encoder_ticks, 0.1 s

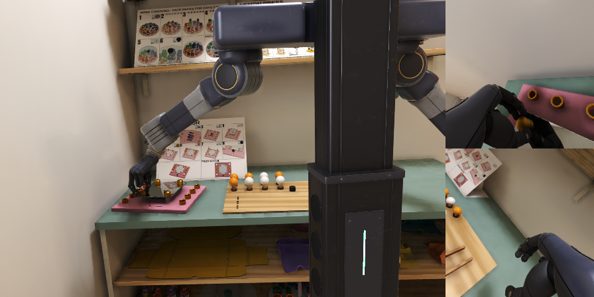R joints 89 45 -64 123 60 -85 -4, 417 -310 254, 14 3 -99, 96 26 14, 50, tips 15 14 124, 24 79 126, 6 79 125, -10 41 66, -22 39 60. L joints 53 61 -77 47 27 -97 118, 472 548 58, 0 0 -100, 55 -83 0, 22, tips 16 -27 125, 24 -64 125, 6 -64 125, -10 -40 63, -21 -39 57. Torso joints 621. Base. Camera -800 316 460, 98 -6 -20, -8 -100 -6
3065,2561,1315,3444,2726,1086,2003,50,15,14,124,24,79,126,6,79,125,-10,41,66,-22,39,60,2647,2744,1176,2579,2361,948,3392,22,16,-27,125,24,-64,125,6,-64,125,-10,-40,63,-21,-39,57,621,0,0,2048

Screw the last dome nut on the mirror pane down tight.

3065,2563,1318,3445,2729,1085,2004,50,15,14,124,24,80,126,6,79,125,-10,41,66,-22,39,60,2559,2777,1235,2417,2407,910,3496,6,16,-44,119,23,-58,123,6,-59,122,-10,-41,63,-21,-40,57,620,0,0,2048
